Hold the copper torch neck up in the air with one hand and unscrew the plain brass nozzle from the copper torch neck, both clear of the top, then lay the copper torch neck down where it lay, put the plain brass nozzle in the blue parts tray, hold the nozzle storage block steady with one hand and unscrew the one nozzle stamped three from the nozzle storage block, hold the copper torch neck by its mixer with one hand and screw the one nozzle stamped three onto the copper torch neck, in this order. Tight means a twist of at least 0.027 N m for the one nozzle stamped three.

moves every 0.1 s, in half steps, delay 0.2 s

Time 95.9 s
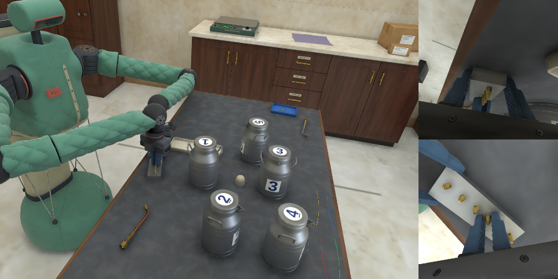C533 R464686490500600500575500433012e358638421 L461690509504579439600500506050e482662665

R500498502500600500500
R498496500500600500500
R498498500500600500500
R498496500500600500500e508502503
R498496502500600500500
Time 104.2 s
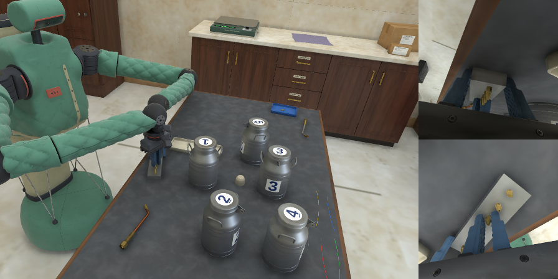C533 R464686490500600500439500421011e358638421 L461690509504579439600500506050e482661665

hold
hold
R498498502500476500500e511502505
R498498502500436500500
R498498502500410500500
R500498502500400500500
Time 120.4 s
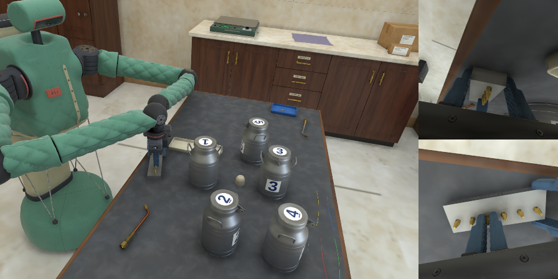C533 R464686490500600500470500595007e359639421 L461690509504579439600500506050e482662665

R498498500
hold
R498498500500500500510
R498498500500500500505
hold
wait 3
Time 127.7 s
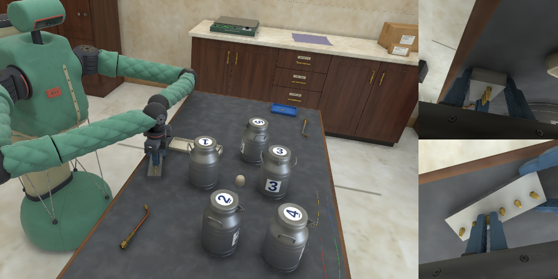C533 R464685490500600500520500598007e359638421 L461690509504579439600500506050e482661665

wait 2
R498496500
hold
R498496500
R498496498
hold
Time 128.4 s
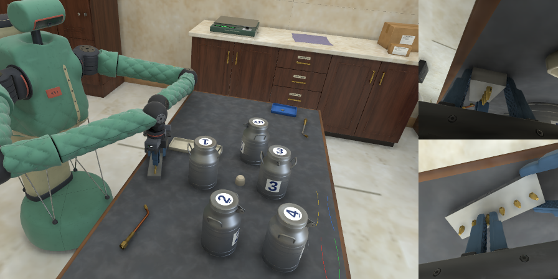C533 R464685490500600500519500598007e359638421 L461690509504579439600500506050e482661665

R498496500
hold
hold
L498498500500500500520
hold
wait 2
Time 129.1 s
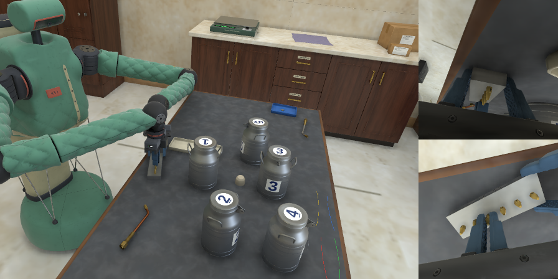C533 R464684490500600500519500598007e358638421 L461690509504579439600500506050e482661665

R498484502
R498462502
R494436499500498498500
R487418496501496494500
R473408491501494490500e472468487 L498484502
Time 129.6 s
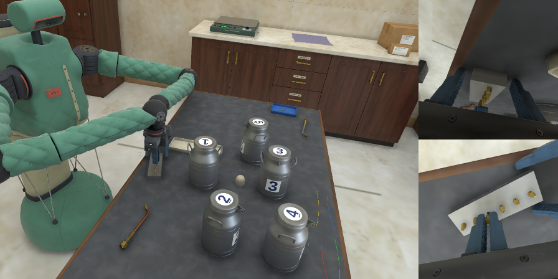C533 R464681490500600500519500598007e359636421 L461690509504579439600500506070e482661665

R456408483500492484500e447468476 L498460500
R443412481501492478500 L499438490499490508500
R437418478501492474500 L497424472499472524500
R437420476501492474500 L499428444501456540500
R434422474501492474500 L500444417503442554500
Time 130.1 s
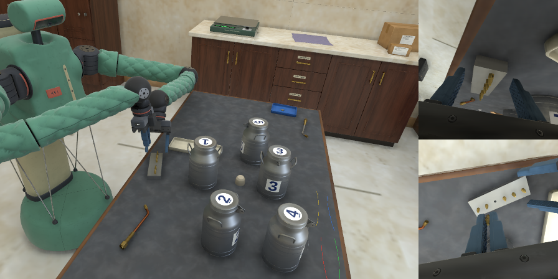C533 R453656486515599501513497599007e341627414 L461680507503579438599505512070e483657661

R434426474499492474500 L498460402503432560500
R435424476499492472500 L497470398503430560500
R433420476498490470500e397496482 L499474395503430560500
R431420476499492472500 L499478395506430562500
R431422478497492472500 L497478396508428562500
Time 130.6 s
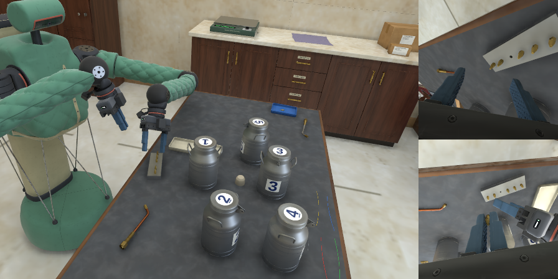C533 R438638479538593503505495600007e320625408 L461669485497580440568545558070e483656638

R435424478497492472500 L499480395509428559500
R439426479497494474500 L501480395511428559500
R443434483497494478500 L499480395511430557500
R452442486498494480500 L499480395513428559500
R458450487498496482500 L499480397515428557500
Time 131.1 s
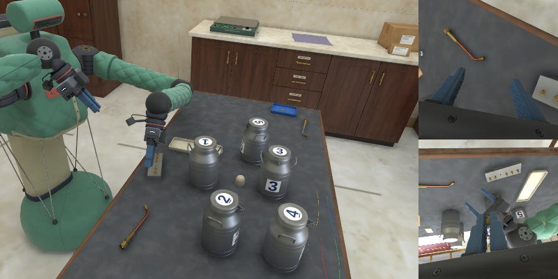C533 R418616471562578504496498600007e288625405 L462663453489582443478553582070e475656601

R471464492498498486500 L500480401515432553500
R486482498 L499482413514440547500
Re494500501 L501484425513446541500
L502486437512454535500
L501490460509468521500
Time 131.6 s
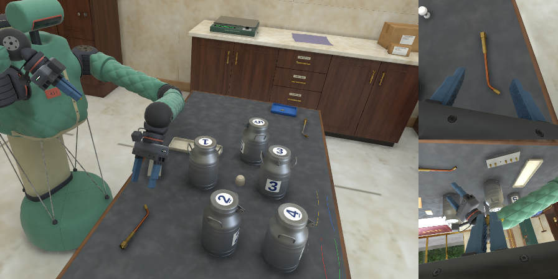C533 R410607467571571505493500600007e278626406 L462659426481582446416515552070e463650575

L500492484503484510500
hold
R501496506 L500496504
hold
hold
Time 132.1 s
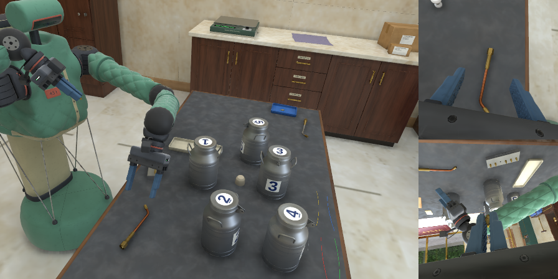C533 R410607468570571505493500600007e278625406 L462658418479582447406499535070e459648569

hold
R500498504
hold
hold
hold
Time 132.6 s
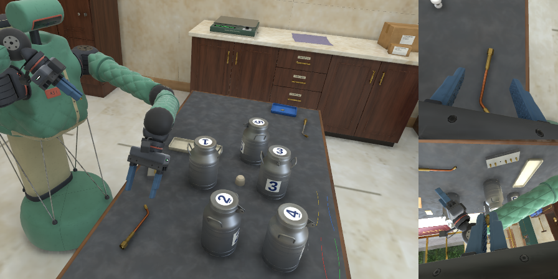C533 R410607468570571505493500600007e278625406 L462658418480582447406500535070e459648569

L490520487500500500466
L482544470
L474564455
L476572453
L475574457
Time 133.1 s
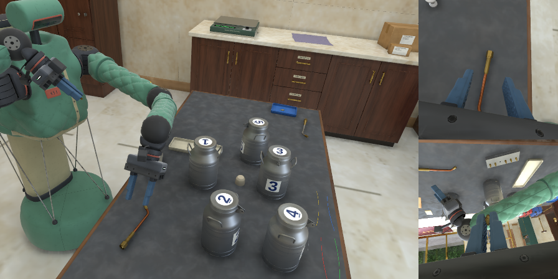C533 R410607468570571505493500600007e278625406 L460665413479582447407500536037e457650566

L480566466498500498500
L487556479
L491552489
L498542498500500500500
L498532502
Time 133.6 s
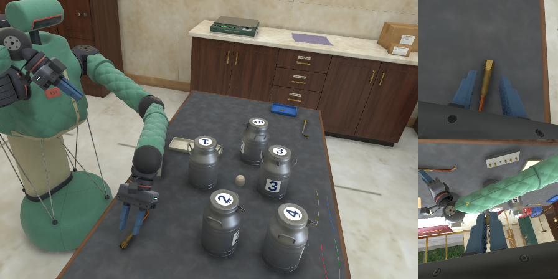C533 R411607468570571505493500600007e278625406 L455685403480582446407500536036e448658557

L499514504
hold
R499496504
hold
hold
hold
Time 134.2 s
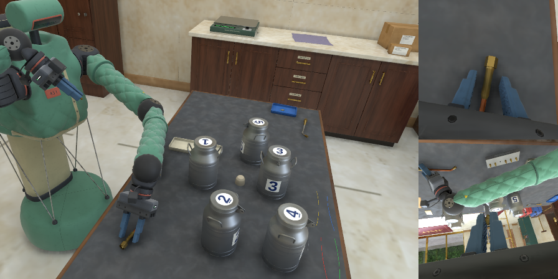C533 R410607468570571505493500600007e278625406 L455690403480582447407500536036e448661557

hold
L500494504
hold
hold
hold
L499496504500500500464
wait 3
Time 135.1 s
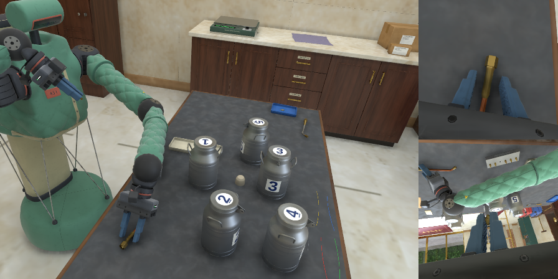C533 R410607468570571505493500600007e278625406 L455690403479582447407500536032e448661557

hold
hold
R510506497496498502500 L498482502
R526520485493496505500 L498458502
R543534475491496507500 L500434514507486511500
R550540468489496509500 L498422536520460534500e499472492
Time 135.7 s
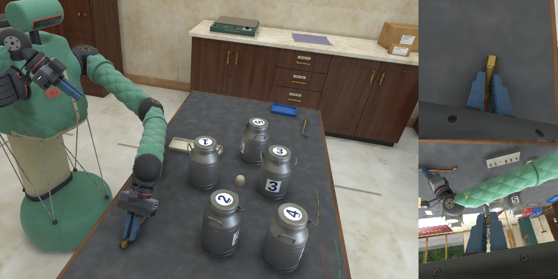C533 R411608467570571505492501600007e279625406 L455689403479582447407500536011e448660557

R552544467487496510500 L497416561534440548500
R551542470487496510500e538506497 L496418579545432555500
R543534473489498509500 L494428583549436552500
R536528477491498507500 L494436581548442546500
R524518483495498505500 L495448573545450539500
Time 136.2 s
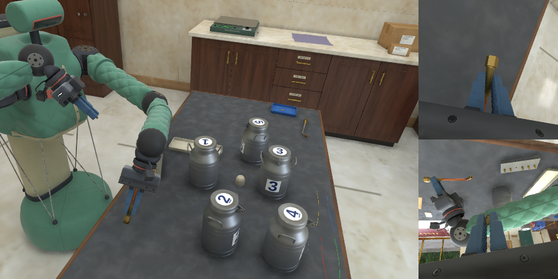C533 R426621458563578500487510599007e291627405 L454668416470586458409462487011e454651562

R511506493 L496454563540456531500
R502498502 L495466543529470519500
L496484521513488508500
hold
hold
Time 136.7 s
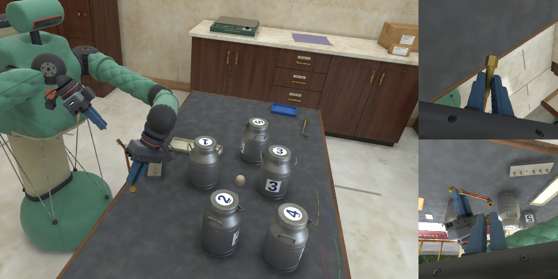C533 R431624454560580498486513598007e293628405 L453657431459587473435452441011e457646566

hold
hold
hold
R499494504
hold
R499496504
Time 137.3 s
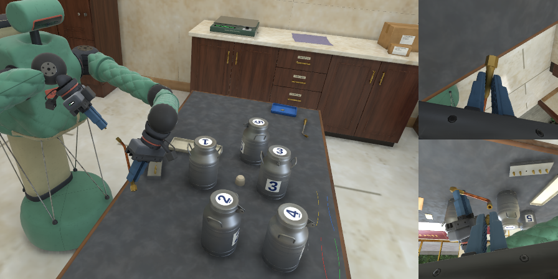C533 R431624455560580498486513598007e293628405 L453657432458587474436452440011e457646566

hold
hold
R513512504
R525528505500500498500
R527528505
R519518504498500498500
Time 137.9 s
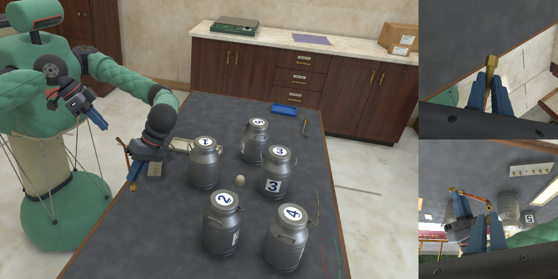C533 R432627455560580498486513598007e294628405 L453657432458587474436452440011e457646566

R508508503
hold
L499494504
hold
hold
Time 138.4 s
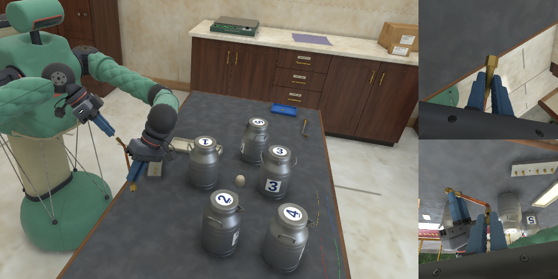C533 R436631455561579497486514598007e297630405 L453657432458587474436452440011e457646566

R504502503
R508506503
R508506503
R506504503
R504502503
R502502504504504500500
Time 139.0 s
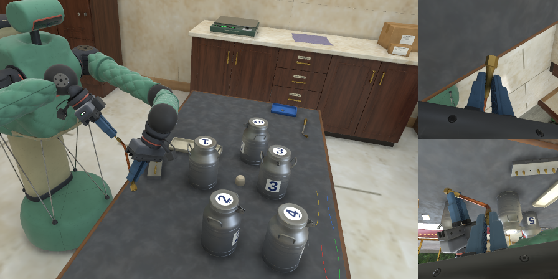C533 R437632455561579498486514598007e298630405 L453657432458587474436452440011e457646566

R500500502526534499500
R500500502550564498500
R500498502562578496500e502508500
R500498504564582496500
R500498504562582496500
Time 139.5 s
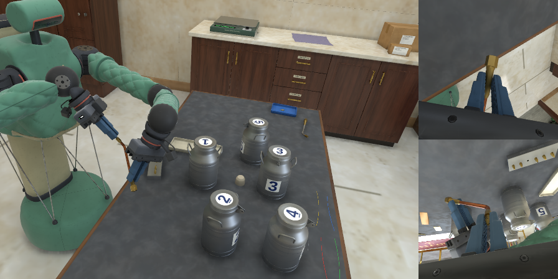C533 R438633455561579498518489598007e298631405 L453657432458587474436451440011e457646566

R500498504564582496500
R500498502564580496500e502510500
R500498502564580496500
R500498504564582496500
R500498504564582496500
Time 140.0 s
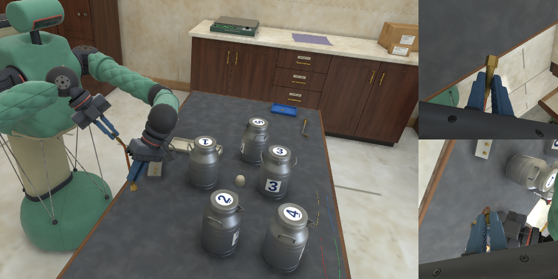C533 R438633455561579498571446545007e299632405 L453657432458587474436451440011e457646566

R500498504562580496500e504510500
R500498502564582496500
R500498502564582496500
R500498502564582496500e504510500
R500498504564582496500
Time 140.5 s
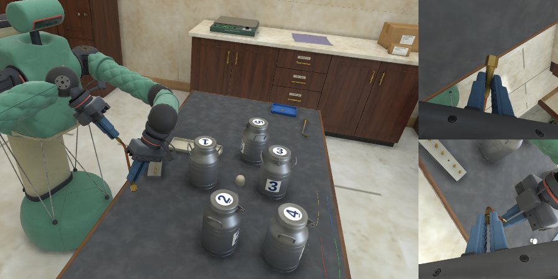C533 R438633455561579498568445451007e299634405 L453657432458587474436451440011e457646566

R500498504562582496500
R500498502562582496500
R502498502564580496500e506508501
R500498502564582496500
R500496502564584496500
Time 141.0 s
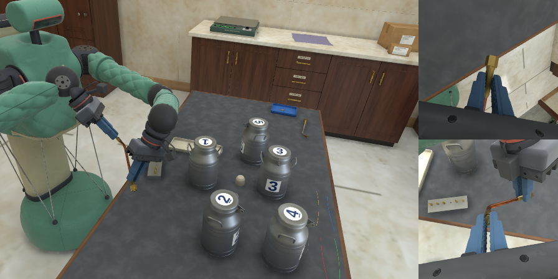C533 R438633455561579498498499400007e300635405 L453657432458587474436451440011e457646566

R500498502562582496500
R500498502562582496500
R500498502562580496500e502508500
R502498502564582496500
R500498502564582496500
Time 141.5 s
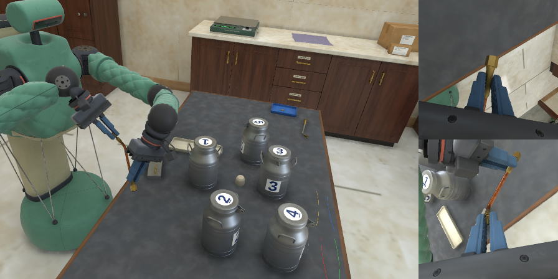C533 R438633455561579497437547438007e301637405 L453657432458587474436452440011e457646566

R500500502562580496500
R500498502564584498500
R500498502560578499500e506508499
R498494502536548498500
R494490503512516499500
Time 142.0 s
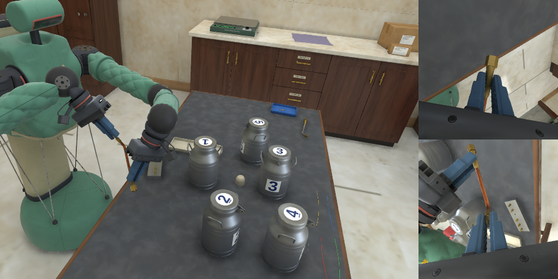C533 R438633455561579498428557540007e302638405 L453657432459587474436452440011e457646566

R494490503 L499494504500500500500
hold
hold
hold
R499494504500500500510
R497494504500500500509
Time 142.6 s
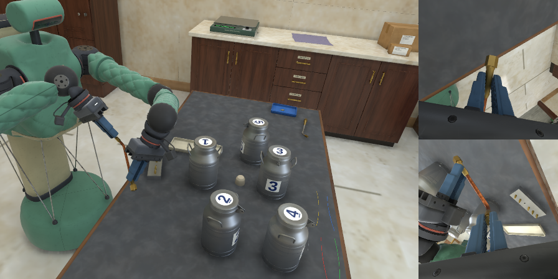C533 R438633455561579498435552555007e301638405 L453657432459587474437452439011e457646566

L500498502
hold
R500496502484480500500
R500498502458446501500
R499498504440424503500
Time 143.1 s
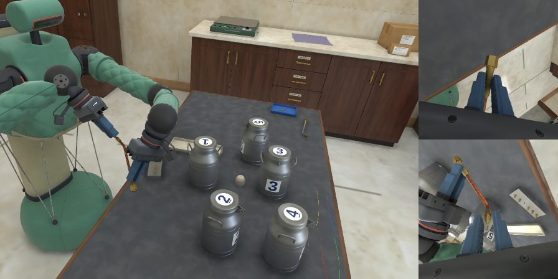C533 R437632455561579498434553553016e301638405 L453657432459587474436452440011e457646566

R499496504436418504500
R500496504434416504500e498496500
R500496502434416502500
R498496502434416502500
R498498502434416504500
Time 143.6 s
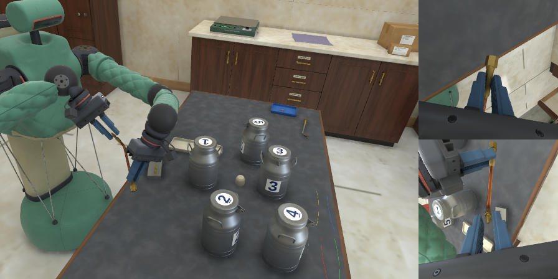C533 R438633455561579498425557466016e301637405 L453657432459587474436452440011e457646566

R500498504436416504500
R500496504436416504500e500498500
R498496502434416502500
R498496502434416502500
R499496504436416504500
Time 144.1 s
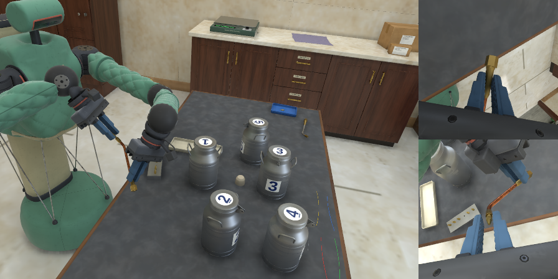C533 R438633455561579498490505401016e300635405 L453657432459587474436452440011e457646566

R500496504434416504500e500496500
R500496502434416502500
R498496502434414502500
R499496504436416504500
R499498504434416504500
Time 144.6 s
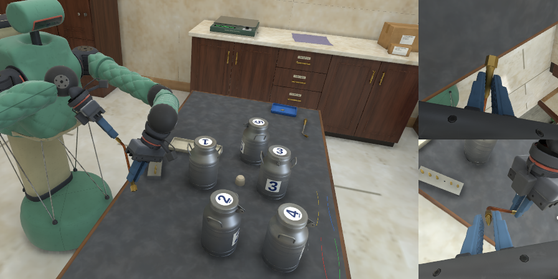C533 R438633455562579498555455430016e299634405 L453657432459587474436452440011e457646566

R500498504434416504500e502498500
R500496502434416504500
R499496504436416504500
R499498504434414504500
R500498502434414502500
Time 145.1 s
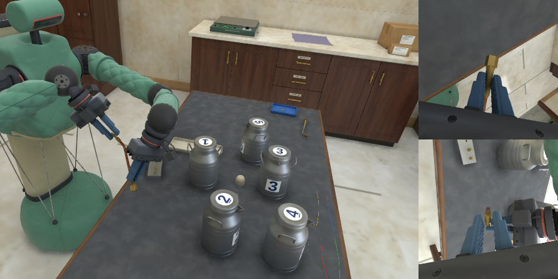C533 R438633455561579498577441522016e299632405 L453657432459587474436452440011e457646566

R500496502436416502500e498498500
R499496504436416504500
R499496504434416504500
R500498504450438502500
R500496502474468501500
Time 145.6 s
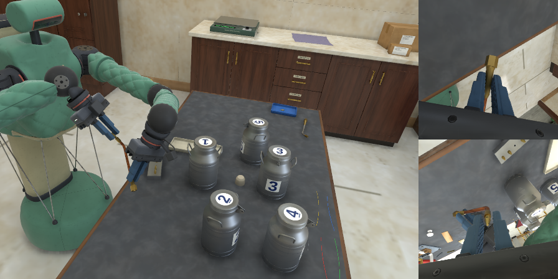C533 R438633455561579499527481594016e298632405 L453657432459587474436452440011e457646566

hold
hold
hold
R499498504500500500484
hold
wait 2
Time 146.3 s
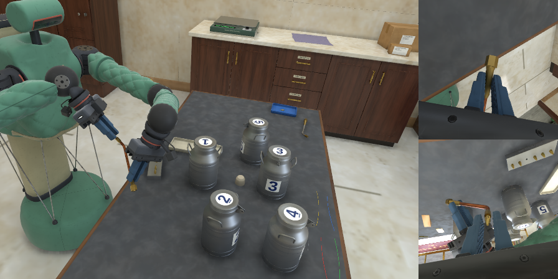C533 R438633455561579498506498600016e298631405 L453657432459587474436452440011e457646566

hold
hold
R498496502514518498500
R498496502540552497500e500504500
R498496502558576497500
R500494504564584496500
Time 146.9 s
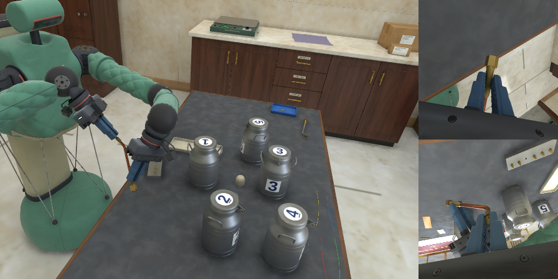C533 R438633455561579498516489598007e298632405 L453657432459587474437452440011e457646566

R500496504564584496500
R498496502566584496500
R498496502564584496500e502506500
R499496504564584498500
R499496504564582496500
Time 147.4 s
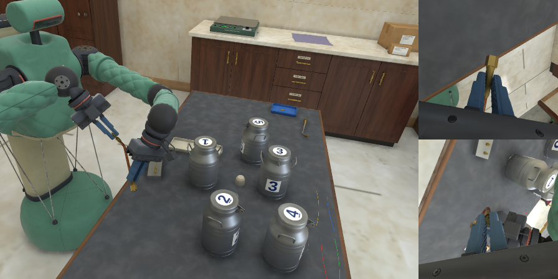C533 R438633455562579498570446546007e299633405 L453657432458587474437452440011e457646566

R500496502564582496500
R498496502564584496500e502506500
R499496504564586496500
R499496504566584496500
R500496504564582496500
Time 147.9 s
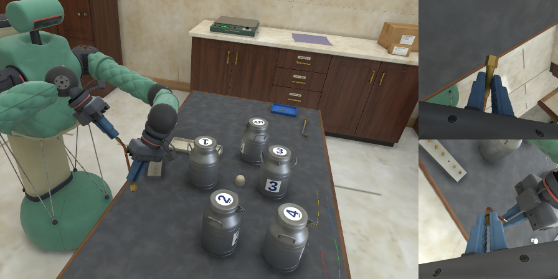C533 R438633455562579498563449441007e299634405 L453657432459587474436452440011e457646566

R498496502566584498500
R498496502564582498500e504508500
R498496502564584496500
R499496504564584496500
R499496504564582496500
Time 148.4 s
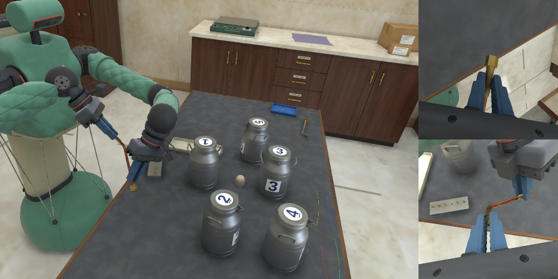C533 R438633455561579498501497400007e300635405 L453657432459587474437452440011e457646566

R500496504564582498500e504508500
R499496504566584498500
R499496504564584496500
R499496504564584496500
R499496504566586498500
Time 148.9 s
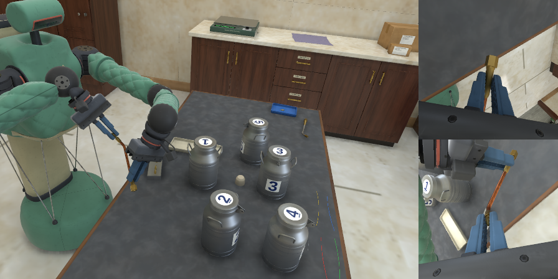C533 R438633455561579498430553452007e301637405 L453657432458587474436452440011e457646566

R498496502566584498500e504510500
R499496504564582496500
R499496504550564498500
R500496504524530499500
hold
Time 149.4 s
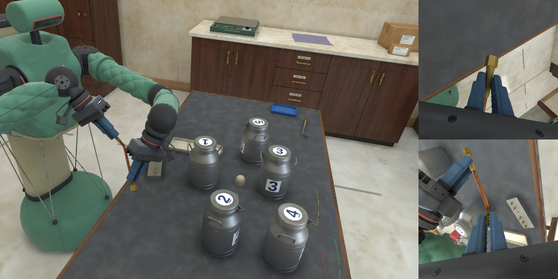C533 R438633455561579498428557540007e301638405 L453657432458587474436452440011e457646566

R499496504
hold
R499496504500500500510
R499496504500500500509
hold
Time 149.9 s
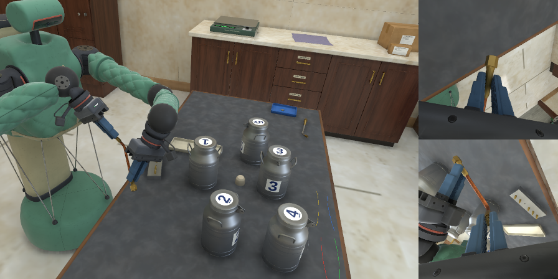C533 R438633455561579498435552555007e302639405 L453657432458587474436452440011e457646566

hold
R500496502484480500500
R500496502458446501500
R498496502440424503500e498496498
R499496504436418504500
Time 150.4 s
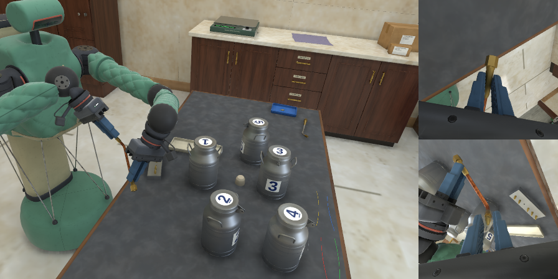C533 R438633455561579498432554549016e302639405 L453657432459587474436452440011e457646566

R499496504436416504500
R498498502436416504500
R500496502434416502500e496498500
R500496502434416502500
R498494502436418502500
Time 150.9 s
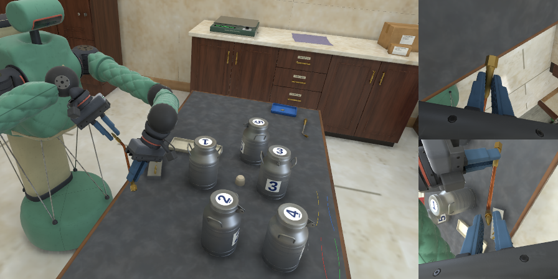C533 R438633455561579498432551447016e301637405 L453657432459587474436452440011e457646566

R499496504436418504500
R499498504436418504500e500498500
R500496504436416502500
R498494502434416502500
R498498502434416504500
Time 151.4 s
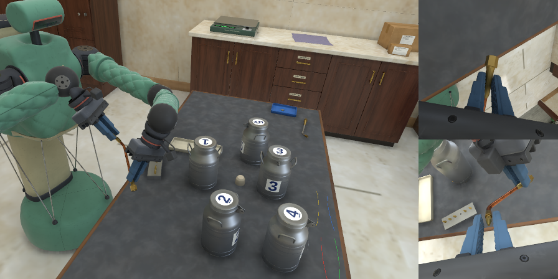C533 R438633455561579498490505401016e300635405 L453657432459587474436452440011e457646566

R498496502436416504500
R500496504434414502500e498498500
R499496504434416502500
R499496504434416504500
R498496502436418504500
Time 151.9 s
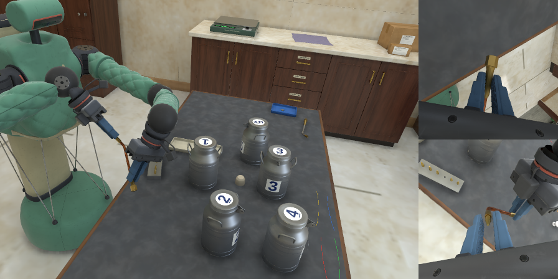C533 R438633455562579498566447446016e299634405 L453657432459587474436452440011e457646566

R500496502436418504500e500498500
R500496502436418504500
R499496504436416504500
R499496504436418504500
R499496504436416502500e498498500
